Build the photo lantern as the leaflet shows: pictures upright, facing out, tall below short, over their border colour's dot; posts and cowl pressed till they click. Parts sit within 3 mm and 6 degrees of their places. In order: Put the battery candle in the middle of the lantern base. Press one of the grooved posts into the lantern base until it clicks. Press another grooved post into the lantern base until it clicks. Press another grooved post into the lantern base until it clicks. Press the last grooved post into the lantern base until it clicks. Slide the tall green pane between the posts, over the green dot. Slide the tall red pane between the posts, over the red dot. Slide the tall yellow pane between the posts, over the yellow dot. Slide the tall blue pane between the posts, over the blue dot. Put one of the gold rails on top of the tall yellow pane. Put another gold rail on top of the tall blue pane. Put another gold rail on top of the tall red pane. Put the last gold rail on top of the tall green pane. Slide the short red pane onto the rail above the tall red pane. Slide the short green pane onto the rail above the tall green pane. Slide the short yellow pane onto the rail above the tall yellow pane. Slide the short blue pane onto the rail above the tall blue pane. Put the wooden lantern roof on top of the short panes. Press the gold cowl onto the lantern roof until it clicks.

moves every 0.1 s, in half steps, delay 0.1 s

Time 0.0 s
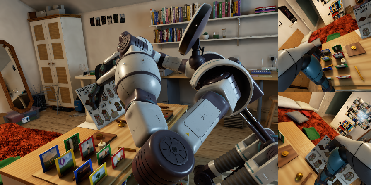C515 R455561585500600500401500517119t521486652i530630654m506630655e541551669 L467567464500600500598500483119t522514652i530370654m506370654e508573362

hold
R500496500 L500498500
R500490500e496500497 L500490500e497496504
R502480500e495496495 L500480500e497488506
R502470500e497486496 L500470500e499480504
R502462500e497476494 L502464500e499472504
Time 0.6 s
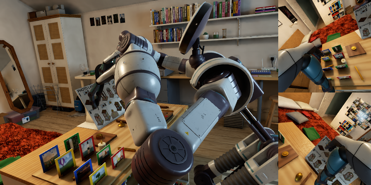C515 R455559585500600500401500517119t521486652i530630654m506630655e540551669 L467565464500600501598500483119t522514652i530370654m506370654e507572363

R500454500e497468494 L502454500e497464506
R500448500e495464493 L502446500e495460507
R500442500e497460494 L500442500500500502500e495458509
R500446500e499458494 L500446500e497456506
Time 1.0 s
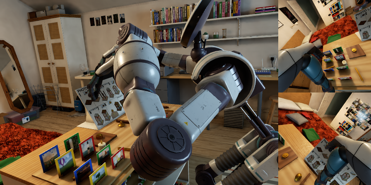C515 R455550585500600500401500517119t521486652i530630654m506630655e539545667 L468555464500600501598500483119t522514652i530370654m506370654e507565364

R500456498e501462496 L500456500e499462504
R500462498500500502500e501466496 L500462500e502464502
R500460500e503466496 L500462500e502464502
R500460500e503466496 L500460500e502464502
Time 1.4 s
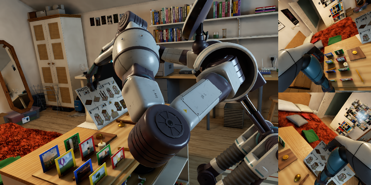C515 R455540584500600500401500517119t521486652i530630654m506630655e539537666 L468546464499600501598501483119t522514652i530370654m506370654e507557365

R500456500e501460496 L500456500e502462502
R500456500e503458496 L500456500e504460503
R500454500e503456496 L500454500e504456501
R502454500e504456497 L500454500e506456501
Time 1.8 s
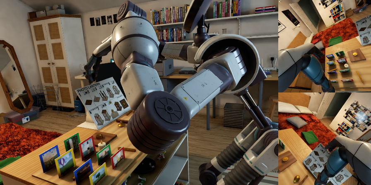C515 R455531584499600500401499517119t521486652i530630654m506630655e540529666 L468537464499600501598501483119t522514652i530370654m506370654e507549366

R502452500e504452497 L500452500e506454501
R502452500e506450497 L502452500e508452501
R500450500e506448497 L502450500e508450499
R500448500502500502500e507450495 L502450500e508452499
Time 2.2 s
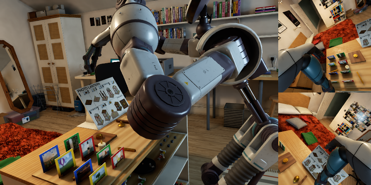C515 R455521584500600500401500517119t521486652i530630654m506630655e541520665 L468527464499600501598501483119t522514652i530370654m506370654e508539366

R500450500e509450495 L500450500500500502500e510452499
R500446500e511446495 L500446500e512448500
R502450500e513444496 L502450498e516448498
R502450500e515444496 L502450500e516448498
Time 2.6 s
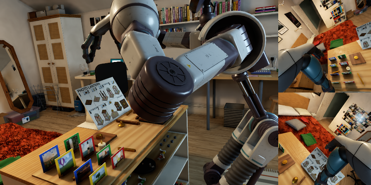C515 R455511585499600501401499517119t521486652i530630654m506630655e542509664 L468517464499600500598501483119t522514652i530370654m506370654e510529367

R502452500e517446494 L502454500e518448498
R500450500e517444492 L500452500e520448499
R500450500e519442493 L500450498e522448499
R500456500e521444491 L500454498e522450499
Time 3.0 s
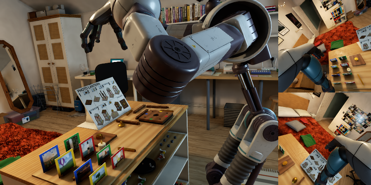C515 R456501585499600501401499517119t521486652i530630654m506630655e545498662 L468507464499600500598501483119t522514652i530370654m506370654e513518366

R500464500e523450491 L500462500e524456499
R498474500e526456489 L498474502e528462500
R498484502500500498500e524466489 L496482501500500498500e526470500
R496496501e513482492 Le516486502
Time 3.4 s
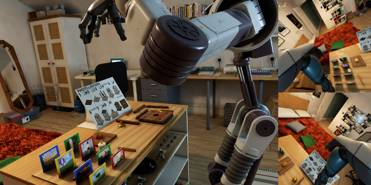C515 R456493584499600501401499516119t521486652i530630654m506630655e550487660 L468499464499600500598501483119t522514652i530370654m506370654e518509367

R496510501498500498500 L496506501500500498500
R494510501
hold
hold
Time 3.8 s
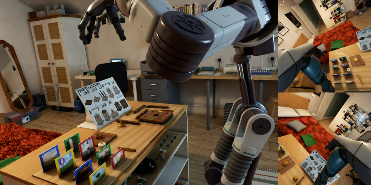C515 R455495585501600500401501516119t521486652i530630654m506630655e551486659 L467500464501600500598499483119t522514652i530370654m506370654e520508367

L504494499
hold
R502496498 B500501500
B501503500
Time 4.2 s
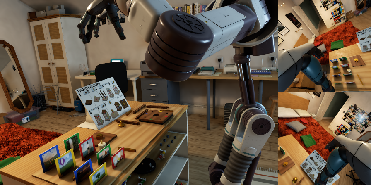C515 R455493585500600500401500516119t521486652i530630654m506630655e551486659 L467499464500600501598500483119t522514652i530370654m506370654e520508367

B501507500
B502510500
B502514500
B503518500
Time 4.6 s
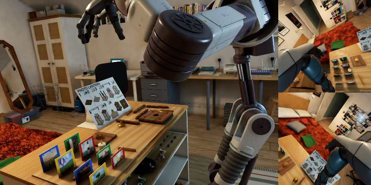C515 R454494583500600500401500516119t521486652i530630654m506630655e551486657 L466499463500600500598500483119t522514652i530370654m506370654e519508365

B504522500
B505525501
B505527501
B506530500
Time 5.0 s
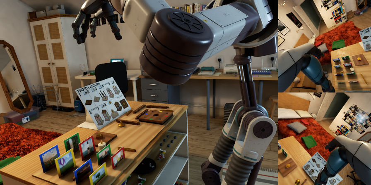C515 R451493575500600500401500516119t521486652i530630654m506630655e548485649 L464498454500600500598500483119t522514652i530370654m506370654e516508357

B506532500
B506535500
B506537501
B507539500
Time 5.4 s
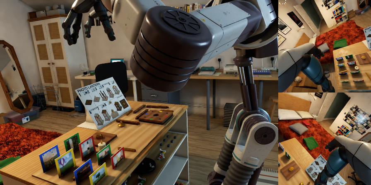C515 R446493562500600500401500516119t521486652i530630654m506630655e543485637 L459498442500600500599500483119t522514652i530370654m506370654e512508344

B508540501
B508541500
B508541501
B507541500
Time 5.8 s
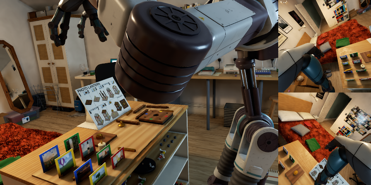C515 R441493546500600500401500516119t521486652i530630654m506630655e537485621 L454498426500600501599500483119t522514652i530370654m506370654e506508329

B507542501
B507542500
B508541501
B508539500
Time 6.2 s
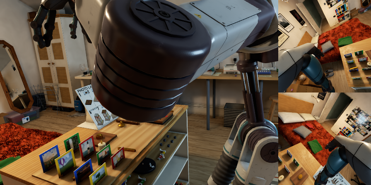C515 R435493530500600500401500516119t521486652i530630654m506630655e531485605 L448498410500600500599500483119t522514652i530370654m506370654e501508312

B507538501
B507537500
B506535501
B506533500
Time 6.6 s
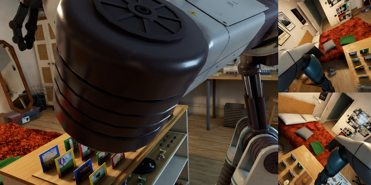C515 R429494515500600500401500516119t521486652i530630654m506630655e525485590 L442499394500600501599500483119t522514652i530370654m506370654e496508297

B505530500
B505527500
B505524501
B504521501
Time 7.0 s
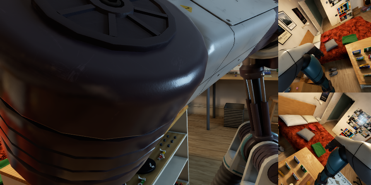C515 R425493502500600500401500516119t521486652i530630654m506630655e521485578 L438498382500600501599500483119t522514652i530370654m506370654e491508285

B503518500
B502514500
B502510500
B502507500
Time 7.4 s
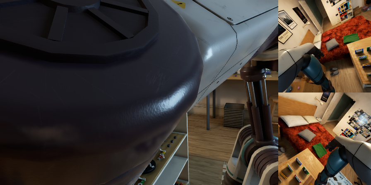C515 R422493495500600500401500516119t521486652i530630654m506630655e518485571 L435499375500600501599500483119t522514652i530370654m506370654e489508278

hold
hold
hold
hold
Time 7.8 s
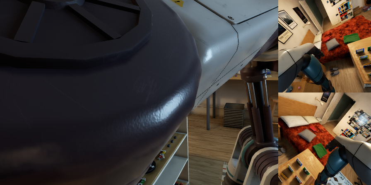C515 R421493493500600500401500516119t521486652i530630654m506630655e517485569 L435499373500600501599500483119t522514652i530370654m506370654e488508276

hold
hold
hold
hold
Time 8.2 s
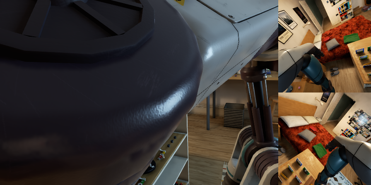C515 R422493494500600500401500516119t521486652i530630654m506630655e517485569 L435498373500600501599500483119t522514652i530370654m506370654e488508277

hold
hold
hold
hold
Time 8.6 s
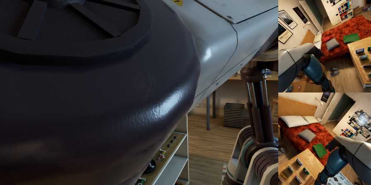C515 R421493494500600500401500516119t521486652i530630654m506630655e517485569 L435498374500600501599500483119t522514652i530370654m506370654e488508276

Ri501500500
Ri502500500m502500500
Ri503500500m503500500
hold
hold
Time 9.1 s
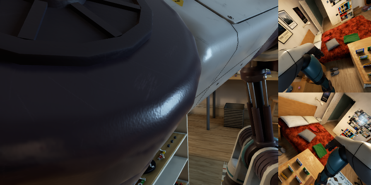C515 R421493494500600500401500516119t521486652i533629654m508630655e517485569 L435498373500600501599500483119t522514652i530370654m506370654e488508276

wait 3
L512490498500504500500e512480487
L527478494500512500500e524464473
L550456489500520500500e531458468
L569444485500528500500
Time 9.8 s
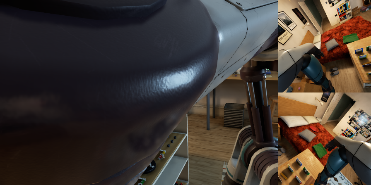C515 R421493494500600500401500516119t521486652i533629654m509630655e517485569 L437496373500600500598500480119t522514652i530370654m506370654e490504274

L581428483500532500500
L588426480500534498500
L588430476500536498500
L587438469500536498500
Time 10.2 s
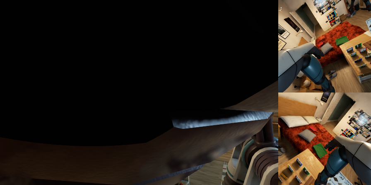C515 R421493494500600500401500516119t521486652i533629654m509630655e517485569 L453484370499600500592501460119t522514652i530370654m506370654e496498269

L587456455500536498500
L586472443501534496500
L572488443501528496500
L555496453501522496500
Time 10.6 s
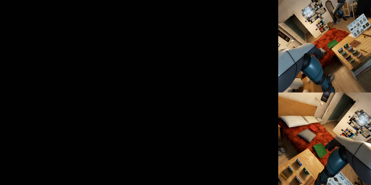C515 R421493494500600500401500516119t521486652i533629654m509630655e517485569 L470474362499600500579501439119t522514652i530370654m506370654e510493260

L542500461500518498500
L537502465500516498500
L535502466500514498500
L533504468500512498500e653422474
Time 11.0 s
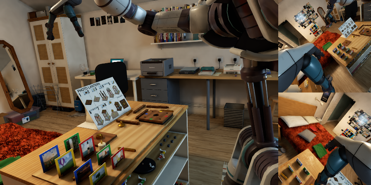C515 R421493493500600500401500516119t521486652i533629654m509630655e517485569 L480474353499600500570500428119t522514652i530370654m506370654e533487250

L533504468500512500500
L529508468500510500500
L525508467502510498500
L526518459502508498500
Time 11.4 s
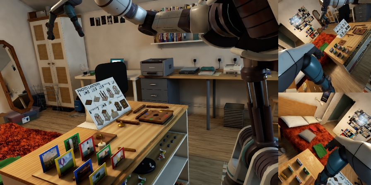C515 R422493494500600500401500516119t521486652i533629654m509630655e517485569 L486475347499600499563500422119t522514652i530370654m506370654e561474246

L532538440500508500500
L537558422500506500500
L538568414
L532572415
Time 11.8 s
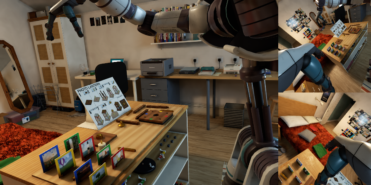C515 R421493494500600500401500516119t521486652i533629654m509630655e517485569 L492482335500600500559500419119t522514652i530370654m506370654e587471249

L525572421
L519562432
L515544452
L510526471
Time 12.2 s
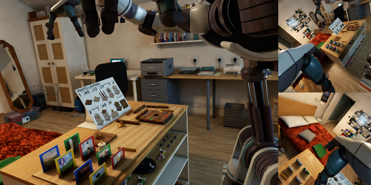C515 R422493493500600500401500516119t521486652i533629654m509630655e517485569 L498496319500600501558501419119t522514652i530370654m506370654e609474254

hold
L501502496
hold
hold
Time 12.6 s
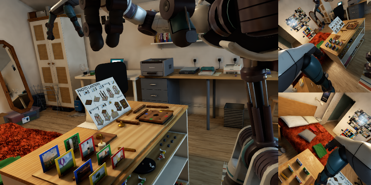C515 R422493494500600500401500516119t521486652i533629654m509630655e517485569 L499499315500600501558501419119t522514652i530370654m506370654e613474256

hold
R500502498
R501504494496500499500
R500508488490502499500
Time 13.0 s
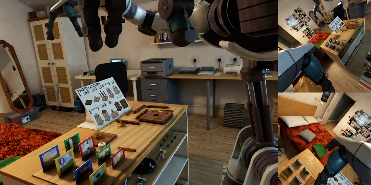C515 R421493493500600500401500516119t521486652i533629654m509630655e517485569 L499499315500600500558500419119t522514652i530370654m506370654e613474256

R498512484486502500500
R499518476482502500500
R500522470476504499500e507516505
R501524462468506496500e509518507
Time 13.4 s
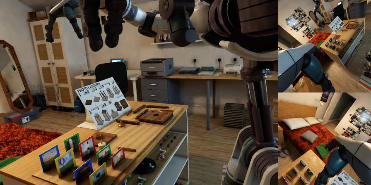C515 R421496490501600491401502517119t521486652i533629654m509630655e518488569 L499499315500600500558500419119t522514652i530370654m506370654e613474256

R504524456464508495500e511522508
R505526450458508494500e511530508
R507524446453510492500e513532508
R508524443447514489500e515538508
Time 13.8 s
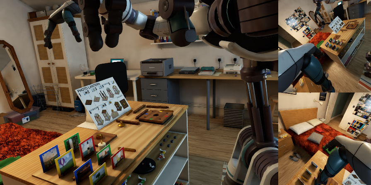C515 R422500480503595468403510520119t521486652i533629654m509630655e519492570 L499499315500600500559501419119t522514652i530370654m506370654e613474256

R510520441444516484500e517540508
R512514439438518482500e519540509
R514510441434520477500e523544509
R513504445431522473500e525546509
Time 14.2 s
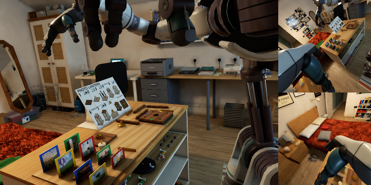C515 R424503466506575434407528523119t521486652i533629654m509630655e522500572 L499499315500600500559501419119t522514652i530370654m506370654e613474256

R513494449426524468500e529546508
R510492457422526463500e531548510
R507486467421528457500e533548509
R503484478418530451500e535550509
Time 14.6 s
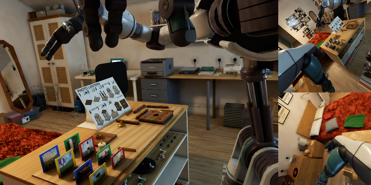C515 R427501454505533406420558517119t521486652i533629654m509630655e527508573 L499499315500600500559501419119t522514652i530370654m506370654e613474256

R499478490414530446500e539548509
R494480501411530442500e539550507
R488478511408528437500e538550503
R482476516404524435500e533552498
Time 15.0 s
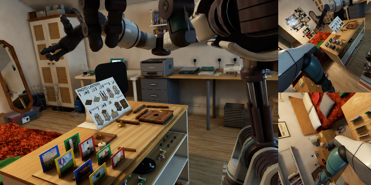C515 R426494451485478404449585488119t521486652i533629654m509630655e534518575 L499499315500600500558501419119t522514652i530370654m506370654e613474256

R475482521404520435500e523556493
R469490524405516439500e514560488
R461500533409516441500e512560484
R454516540413518440500e511560479
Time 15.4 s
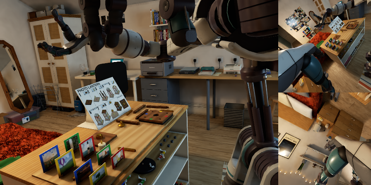C515 R420488457452438438482576438119t521486652i533629654m509630655e539528574 L499499315500600500558501419119t522514652i530370654m506370654e613474256

R453536548416518436500e513562478
R453562552416518434500
R454584554418520432500
R461604553423522431500e519556478
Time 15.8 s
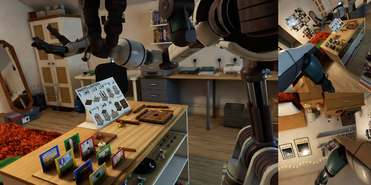C515 R409495468419444483497532405119t521486652i533629654m509630655e541539570 L499499315500600500558501419119t522514652i530370654m506370654e613474256

R469618552429524430500e523554479
R479630552433524430500e523554479
R489628553436526433500e523546481
R499630554442528434500e524540483
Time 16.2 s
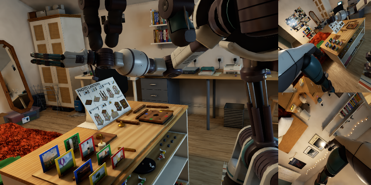C515 R401519480402489516486485402119t521486652i533629654m509630655e546550566 L499499315500600500559501419119t522514652i530370654m506370654e613474256

R509622552448528434500e522534485
R520622545454528437500e520530485
R531618539460526438500e520528487
R542610530464524441500e520524489 L500500500
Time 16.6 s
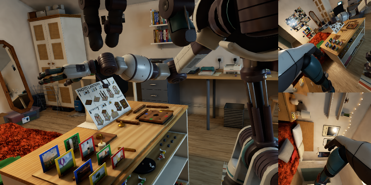C515 R403547491413541528456463418119t521486652i533629654m509630655e551557563 L499499315500600500559500419119t522514652i530370654m506370654e613474256

R552604519466520441500e518524488
R559598510467518445500e518522488
R562584504471516448500e515520490
R565576499474512450500e515518490
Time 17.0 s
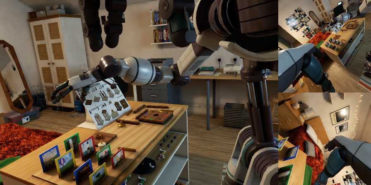C515 R414570496441577524432468435119t521486652i533629654m509630655e555562561 L499499315500600500559501419119t522514652i530370654m506370654e613474256

R565564495478510455500e513516492
R562554492479508459500e511512491
R560546492483506461500e511512493
R554536491484506466500e509510493
